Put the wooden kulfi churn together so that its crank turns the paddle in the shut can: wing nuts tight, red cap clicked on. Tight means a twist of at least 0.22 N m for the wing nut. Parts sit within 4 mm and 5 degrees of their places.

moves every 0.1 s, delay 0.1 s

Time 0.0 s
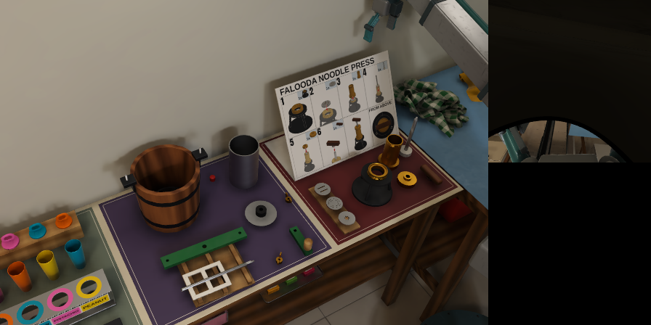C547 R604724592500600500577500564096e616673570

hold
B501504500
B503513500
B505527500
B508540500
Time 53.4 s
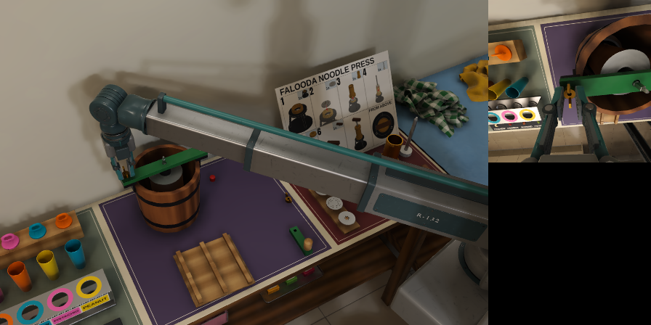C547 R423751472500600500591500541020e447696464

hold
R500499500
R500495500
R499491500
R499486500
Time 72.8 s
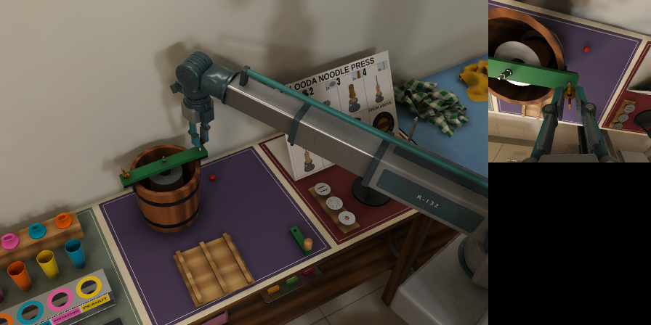C547 R470745498500600500573500568017e492692485

hold
R500500500
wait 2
R500504500
R499508500
R499511500
R499512500
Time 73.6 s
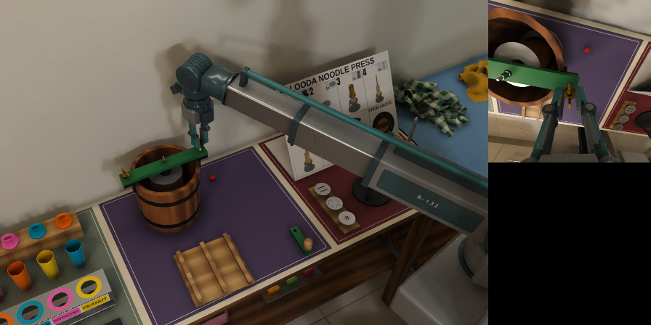C547 R470747498500600500573500568017e492693485

R500512500
R500511500500501500500
R500508500500508500500
R500504500500516500500
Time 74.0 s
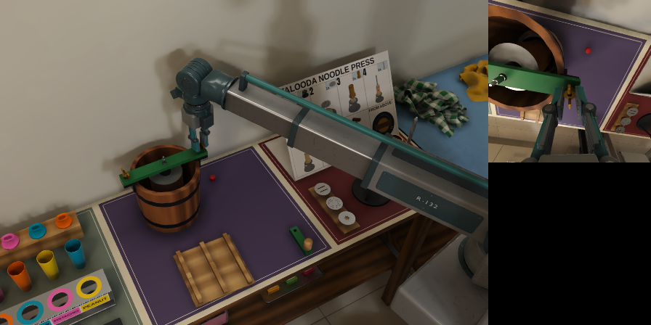C547 R470751498500600500574500567017e492697485

R500501500500522500500
R500501500500526500500
R500501500500527500500
R500501500500527500500
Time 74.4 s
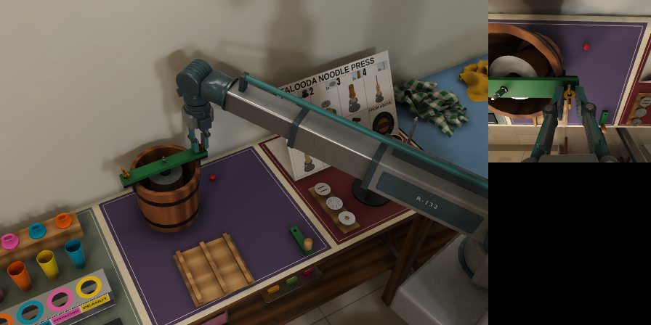C547 R470751498500600500587500549017e492697485

R500501500500527500500
R500501500500526500500
R500501500500519500500
hold
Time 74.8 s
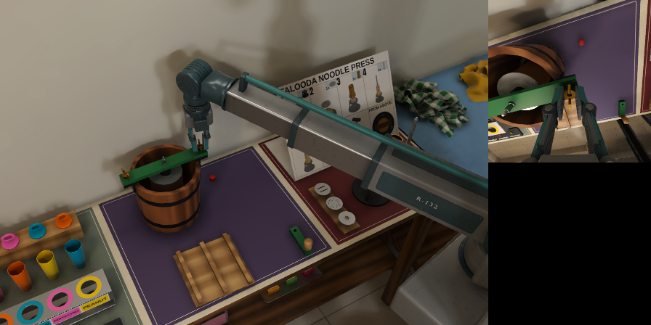C547 R470751498500600500597500522017e492697485

hold
hold
hold
hold
R500501500500500500511
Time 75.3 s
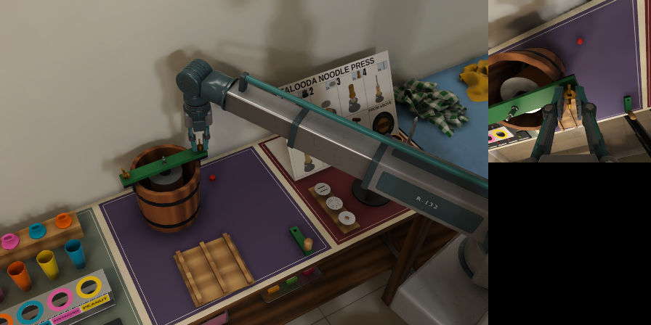C547 R470751498500600500599500516017e492697485

hold
R500501500
hold
R500498500
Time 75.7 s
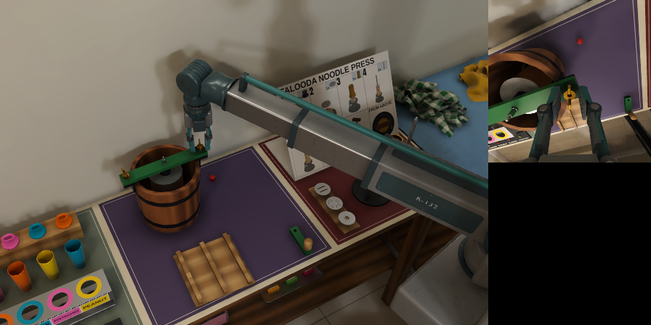C547 R470751498500600500599500516028e492697485

R500493500
R500488499
R500483499
R504484500500500500472
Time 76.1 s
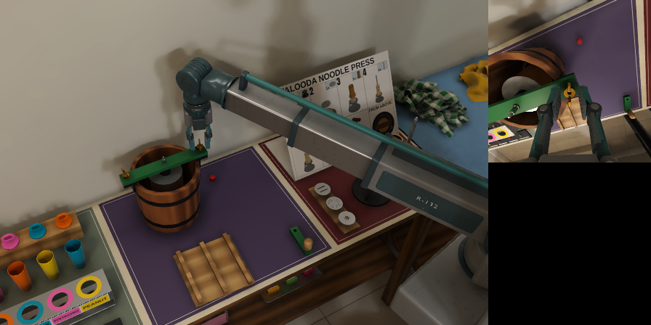C547 R470749498500600500599500516028e492696485

R512488502
R518495504
R519502504
R515507501
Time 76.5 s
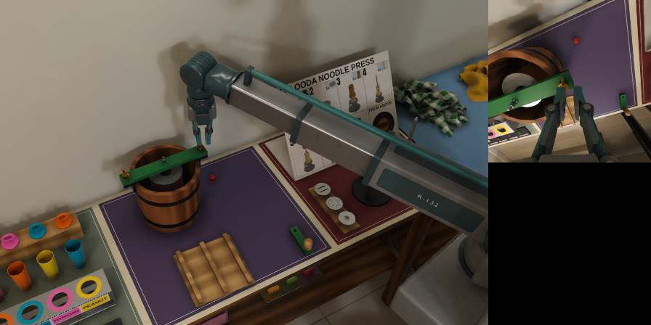C547 R474746498500600500599500516005e494692485

R509511496
R501511488500498500500
R493507480500495500500
R483503477500492500500
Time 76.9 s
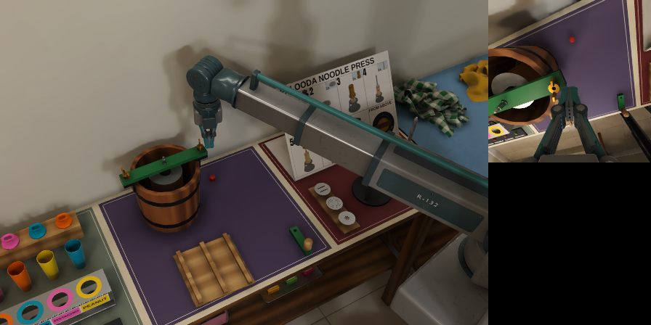C547 R476749497500600500599500517000e498694485

R474501480500490500500
R469500492500489500500
R466501505500488500500
R473500520500488500500
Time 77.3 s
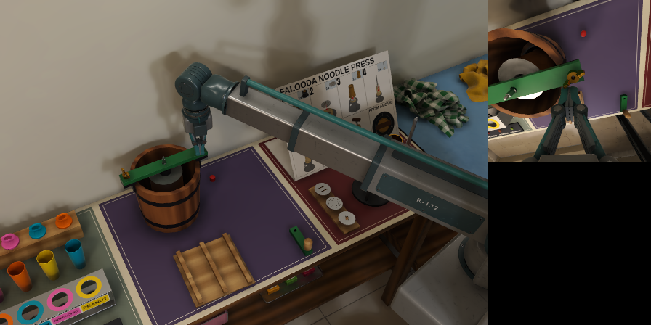C547 R469749491500600500596500527000e492695480

R484500531500488501500
R498500534500488501500
R514501532500488500500
R526500522500489500500
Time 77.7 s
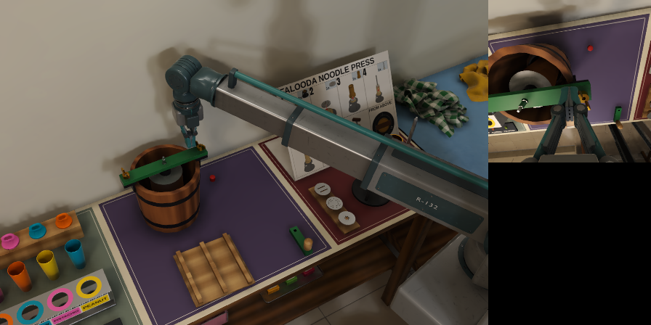C547 R464749500500600500592500540000e485695487

R534500510500489500500
R535500496500489500500
R529500480500488500500
R517500470500488500500
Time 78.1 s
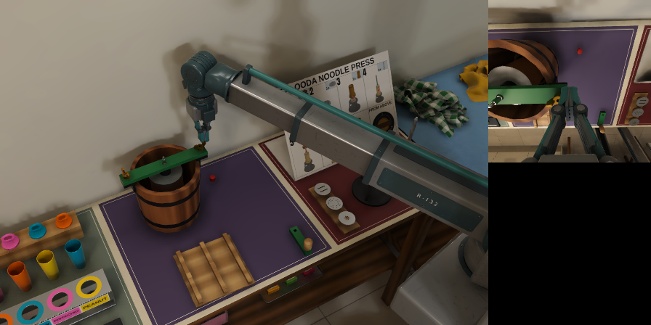C547 R474749503500600500586500550000e494695491

R504500465500488500500
R488500468500489500500
R475500476500489500500
R467500488500489500500
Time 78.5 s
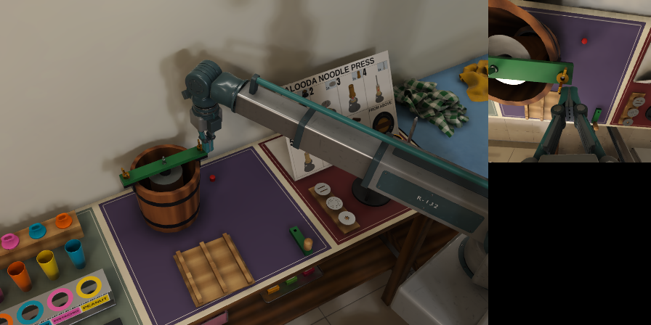C547 R475749493500600500579500561000e497695482

R465500503500488500500
R471500518500488500500
R481501529500488500500
R495501534500489500500
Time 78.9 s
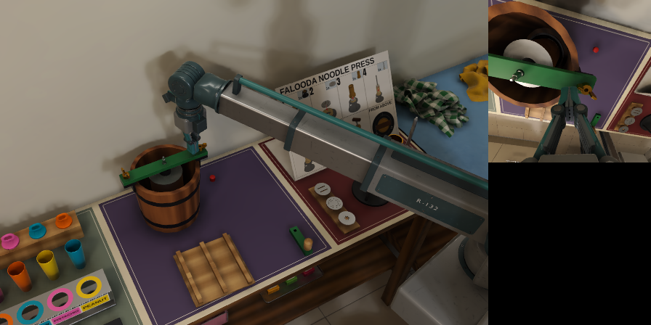C547 R465749494500600500571500571000e488695481

R511501533500489500500
R524500525500489500500
R533500514500488500500
R534500499500488500500
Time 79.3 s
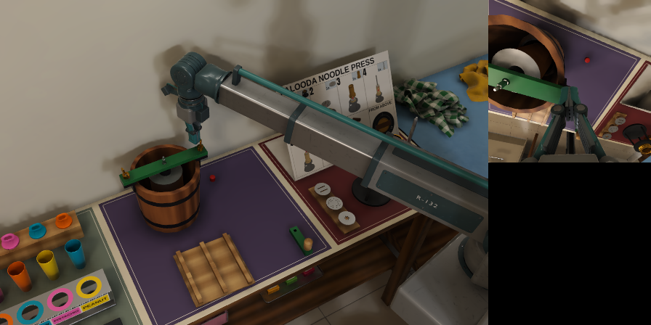C547 R469749504500600500560500580000e490695491

R530500483500488500500
R521500472500489500500
R507500466500489500500
R491500467500489500500
